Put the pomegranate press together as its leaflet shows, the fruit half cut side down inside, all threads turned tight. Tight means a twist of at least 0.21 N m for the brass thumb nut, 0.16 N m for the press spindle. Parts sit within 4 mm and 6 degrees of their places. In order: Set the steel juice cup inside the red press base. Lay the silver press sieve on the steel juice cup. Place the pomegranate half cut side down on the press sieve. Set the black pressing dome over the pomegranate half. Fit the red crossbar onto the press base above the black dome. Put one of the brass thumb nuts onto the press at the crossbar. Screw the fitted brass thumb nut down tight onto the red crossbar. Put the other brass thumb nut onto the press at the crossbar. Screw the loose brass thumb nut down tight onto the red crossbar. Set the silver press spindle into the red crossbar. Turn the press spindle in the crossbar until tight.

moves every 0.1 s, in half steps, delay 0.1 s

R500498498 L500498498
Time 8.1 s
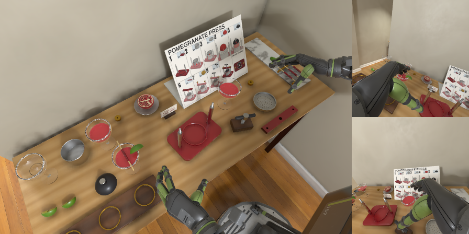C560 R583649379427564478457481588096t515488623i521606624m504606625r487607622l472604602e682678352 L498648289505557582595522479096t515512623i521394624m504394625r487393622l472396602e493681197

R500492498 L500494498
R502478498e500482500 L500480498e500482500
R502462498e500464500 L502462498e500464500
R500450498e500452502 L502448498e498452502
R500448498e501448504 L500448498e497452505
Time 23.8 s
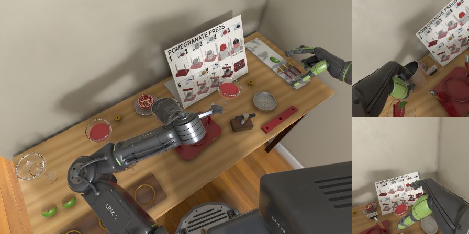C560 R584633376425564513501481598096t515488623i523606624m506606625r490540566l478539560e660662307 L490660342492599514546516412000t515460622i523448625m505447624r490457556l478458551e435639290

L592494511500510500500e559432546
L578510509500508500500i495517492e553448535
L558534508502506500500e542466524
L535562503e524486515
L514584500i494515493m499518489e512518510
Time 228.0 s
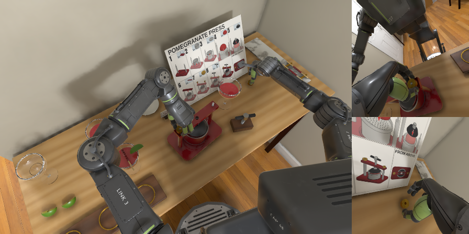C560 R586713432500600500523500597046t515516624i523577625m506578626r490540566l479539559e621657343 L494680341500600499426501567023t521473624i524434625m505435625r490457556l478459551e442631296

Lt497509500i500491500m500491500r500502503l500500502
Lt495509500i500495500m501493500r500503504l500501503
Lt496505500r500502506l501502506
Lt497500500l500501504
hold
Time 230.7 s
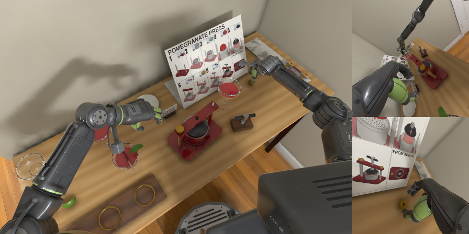C560 R587713433500600500523500597046t515516624i523577625m506578626r490540566l479539559e621657343 L467660336510598517415517450044t515482624i524423625m507424625r490459566l479460559e415626250

L464480489505446491500
L464480489503446492500
L464480489503448492500
L464480489503448492500
L464480489503448492500
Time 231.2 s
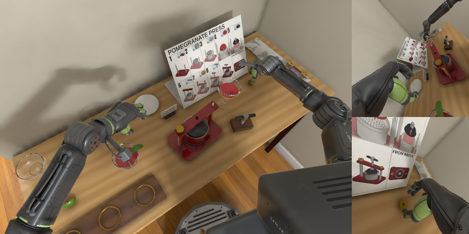C560 R587712433500600500523500597046t515516624i523577625m506578626r490540566l479539559e621657343 L457655334507597525451525417044t515482624i524423625m507424625r490459566l479460559e413626234

L466480489505448491500
L468480490503452492500
L473482492503458493500e502492486
L481488495501468496500
L489492495502478498500
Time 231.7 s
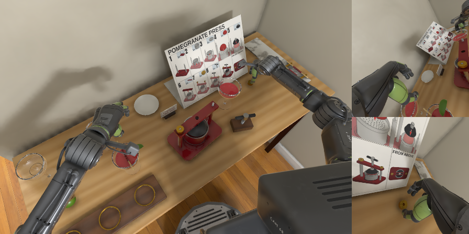C560 R587712433500600500523500597046t515516624i523577625m506578626r490540566l479539559e621657343 L448651332501595530492530405044t515482624i524423625m507424625r490459566l479460559e414626226

L495494497
L498496498500496500500
hold
L502498498
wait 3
R504498499 L504498497
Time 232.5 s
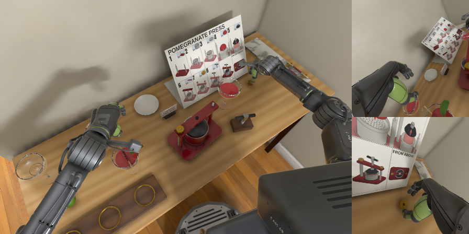C560 R587713433500600500523500597046t515516624i523577625m506578626r490540566l479539559e620657343 L446650332500595531500531405044t515482624i524423625m507424625r490459566l479460559e414626226

hold
hold
hold
R501512494
R503524490
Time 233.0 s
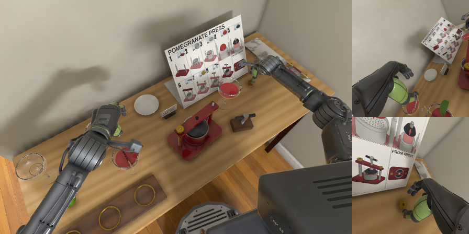C560 R587713433500600500523500597046t515516624i523577625m506578626r490540566l479539559e621657343 L447650332500595531500531405044t515482624i524423625m507424625r490459566l479460559e414626226

R503532490
R503532493
R501524496
R500512498 L502498498
R500504498
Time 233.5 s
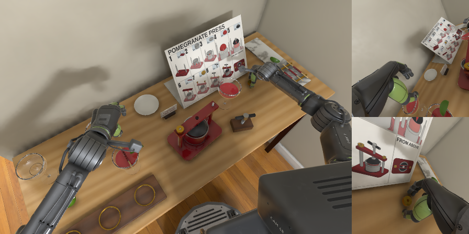C560 R588720432500600500523500597046t515516624i523577625m506578626r490540566l479539559e620661342 L447650332500595531500531405044t515482624i524423625m507424625r490459566l479460559e414626226

hold
hold
Rt500505500i500495500m500494500
hold
Ri500495500m500494500
Rt500504500i500495500m500494500
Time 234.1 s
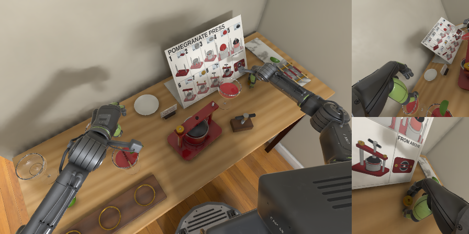C560 R588721432500600500523500597038t515519624i523573625m506573626r490540566l479539559e620661342 L447650332500595531500531405044t515482624i524423625m507424625r490459566l479460559e414626226

Ri500495500m500494500
Rt500504500i500495500m500494500
Rt500504500i500495500m500494500
Rt500504500i500495500m500494500
Rt500499500i500494500m500499500
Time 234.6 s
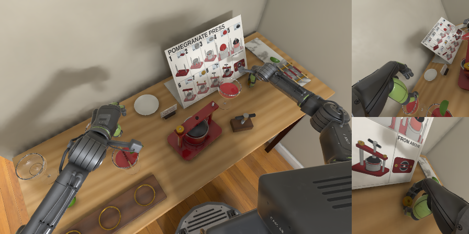C560 R588721432500600500523500597026t515524624i523566626m506565626r490540566l479539559e620661342 L447650332500595531500531405044t515482624i524423625m507424625r490459566l479460559e414626226

Rt500504499i500498499m500498498
Rt501510498i500497499m500496498r500501498l500500499
Rt501515496i499497498m500494497r500500497l501500497
Rt501511498m500496499r500500497
Rt501511498i499495499m500494498r500500497l501501497
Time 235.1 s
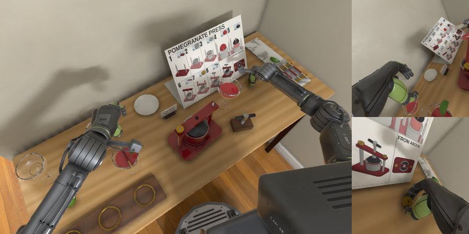C560 R588721432500600500523500597023t515526624i524564625m507563625r490540565l479539558e620661342 L447650332500595531500531405044t515482624i524423625m507424625r490459566l479460559e414626226

Rr500500497
R502496498i499494499r500500497l500500498
R502492498m499494498r500500497l500500498
R502482498t501512497l500500498
R500468498r500501497l500501498
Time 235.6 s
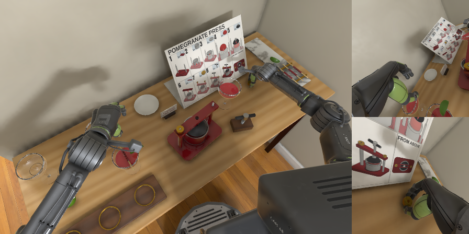C560 R588721432500600500523500597023t515526624i523564626m507563625r490540560l479540554e620661342 L447650332500595531500531405044t515482624i524423625m507424625r490459566l479460559e414626226

R499454496500496502500l500501498
R495440493500488502500t501513497i500493498m500493498
R490432485500478500500t501514496m500493497r500501499l500501499
R483430478500468500500l500501499
R476436473500456500500r499501499
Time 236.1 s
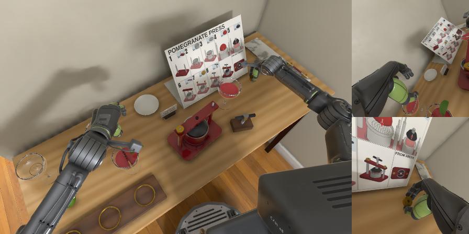C560 R586708430500600500514500599022t515526624i524564626m506563626r490541557l478541552e625656342 L447650332500595531500531405044t515482624i524423625m507424625r490459566l479460559e414626226

R471442470502448500500i498493498r499501499e529476494
R471446466502446500500e526474496
R471446466500446500500
R469446466500444500500
R469444466502444500500
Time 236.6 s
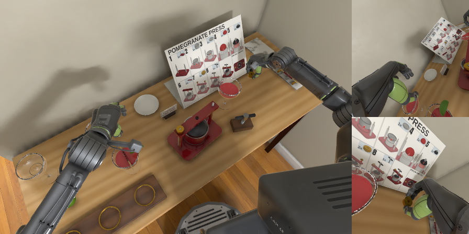C560 R578694422500600500468500595022t515526624i524564626m506562625r490542556l478542551e633650340 L447650332500595531500531405044t515482624i524423625m507424625r490459566l479460559e414626226

R469446466502444500500
R469448466500444500500
R469448466500444500500
R471448466500444500500
R469446466500444500500
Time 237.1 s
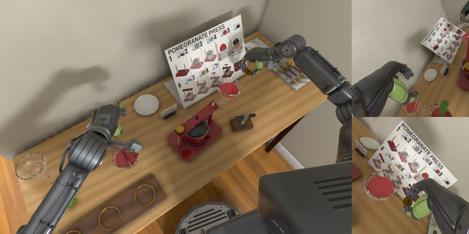C560 R569680413500600500424500565022t515526624i524564626m506562625r490542556l478542551e633646341 L447650332500595531500531405044t515482624i524423625m507424625r490459566l479460559e414626226

R469448464500446500500
R469448464502446500500
R469452466502444498500
R469458466500444498500
R469468464500444500500
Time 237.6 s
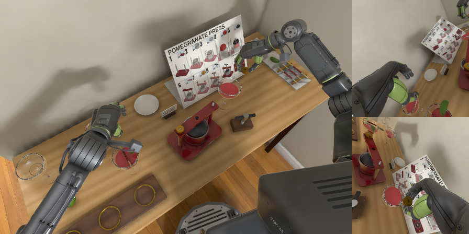C560 R561666404500600500402500518022t515526624i524564626m506562625r490542556l478542551e624642345 L447650332500595531500531405044t515482624i524423625m507424625r490459566l479460559e414626226

R469482464500444500500
R469492464500444500500e452484515
R469496464500446500500
R469500464502446500500
R469502464502444500500
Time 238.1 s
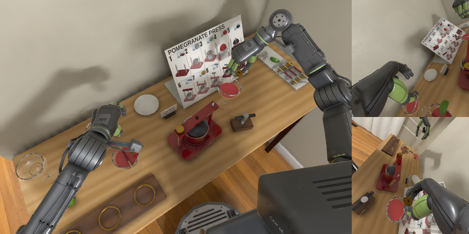C560 R552662395500600500406500466022t515526624i523564626m506562625r490542556l478542551e612638350 L447650332500595531500531405044t515482624i524423625m507424625r490459566l479460559e414626226

R469502464500444500500
R469502464500444498500
R469502464502444498500e442480504
R471502464502446500500e452470503 Le500498502
R471502464500446500500e454464501 Le500498500
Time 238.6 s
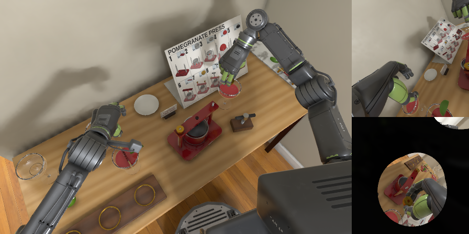C560 R543663386501600500437501422022t515526624i523564626m506562625r490542556l478542551e597635352 L447650332500595531500531405044t515482624i524423625m507424625r490459566l479460559e414626226

R471502464500444500500e449462495
R471500464500444500500e447454493
R471500464502444500500e450448489
R471502466502446500500e445448486
R475506467500450500500e445458484
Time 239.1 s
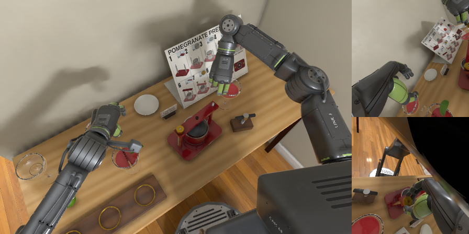C560 R534663377501600500484501401022t515526624i523564626m506562625r490542556l478542551e585624350 L447650332500595531500531405044t515482624i524423625m507424625r490459566l479460559e414626226

R480508471500454500500e449466483
R485512478500464500500e462484485
R490510483500476500500e473496492
R497510490500488500500
R501508496
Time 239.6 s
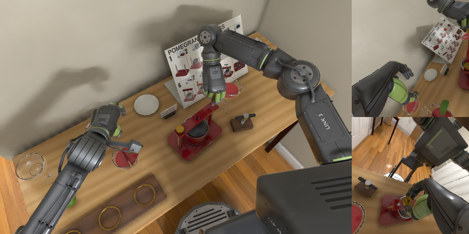C560 R528666371501600500521500402022t515526624i523564626m506562625r490542556l478542551e574616347 L446650332500595531500531405044t515482624i524423625m507424625r490459566l479460559e414625226

hold
hold
hold
hold
R506500499
R508502503
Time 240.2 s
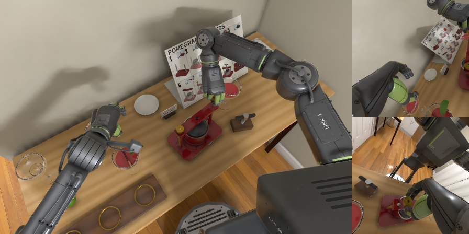C560 R528667370501600500523500403022t515526624i523564626m506562625r490542556l478542551e574617347 L447650332500595531500531405044t515482624i524423625m507424625r490459566l479460559e414625226

R509504505500500502500
R509506505
R508506503t500514496i499492497m500494498r500501499
R508506501
R506506501
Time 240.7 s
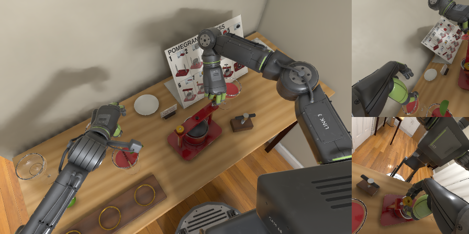C560 R529669372500600500523500403022t515526624i524564625m506562625r490543556l478542551e575618348 L447650332500595531500531405044t515482624i524423625m507424625r490459566l479460559e414625226

R504508499
R504510497
R504510497
R504508497
R504508497
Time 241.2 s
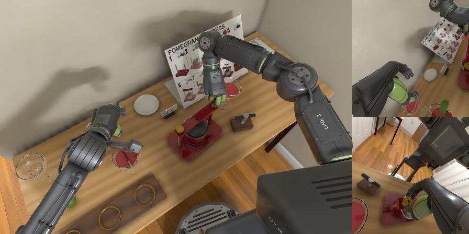C560 R529672372500600500523500403022t514526624i524564625m506563625r490543556l478542551e575619348 L447650332500595531500531405044t515482624i524423625m507424625r490459566l479460559e414625226

R504508497
R502508498
R502508498t502514497
R504506497
R504498497
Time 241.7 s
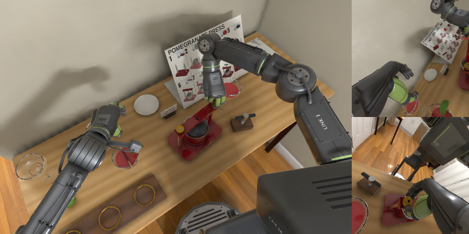C560 R529674372500600500523500403022t514526624i524563625m506562625r490543556l478542551e575621348 L447650332500595531500531405044t515482624i524423625m507424625r490459566l479460559e414625226

hold
hold
hold
hold
Rt503515496
hold
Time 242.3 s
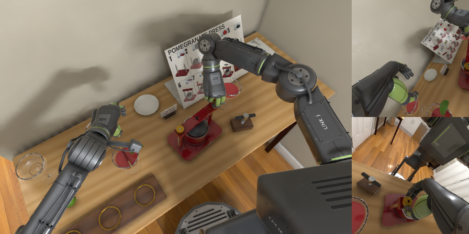C560 R529674372500600500523500403022t514526624i524563625m506562625r490543556l478542551e575621348 L447650332500595531500531405044t515482624i524423625m507424625r490459566l479460559e414625226

R502496500
hold
R501496496
hold
hold
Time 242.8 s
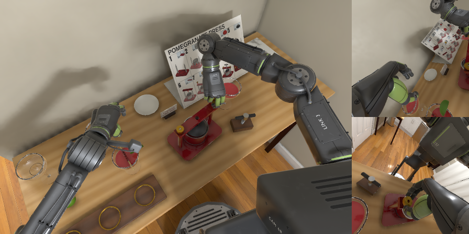C560 R529674372500600500523500403022t516526624i524564625m506562625r490543556l478542551e575621348 L447650332500595531500531405044t515482624i524423625m507424625r490459566l479460559e414625226

R504496497
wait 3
R504500497
R504504497
R502506498
R502506498
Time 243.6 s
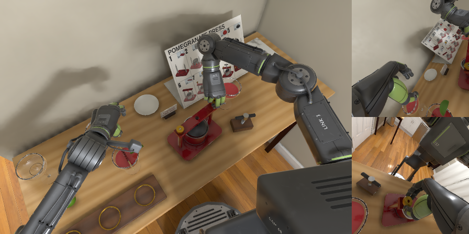C560 R529674372500600500523500403022t516526624i524564625m506562625r490543556l478542551e575621348 L447650332500595531500531405044t515482624i524423625m507424625r490459566l479460559e414625226

R504498497
hold
Rt500515496
hold
hold
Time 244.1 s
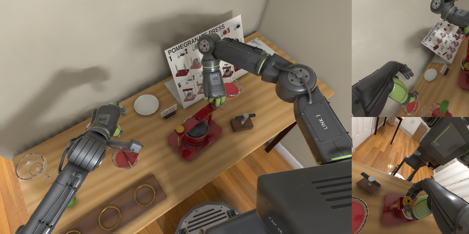C560 R529674372500600500523500403022t515526624i524564625m506562625r490543556l478542551e575621348 L447650332500595531500531405044t515482624i524423625m507424625r490459566l479460559e414625226

hold
hold
R502500498
R502502498
hold
hold
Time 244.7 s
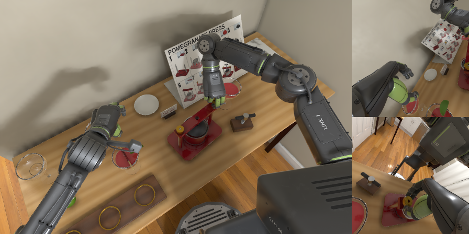C560 R529674372500600500523500403022t515526624i524564625m506562625r490543556l478542551e575621348 L447650332500595531500531405044t515482624i524423625m507424625r490459566l479460559e414625226

hold
R504500499
R504498497
R501498496
R500496498
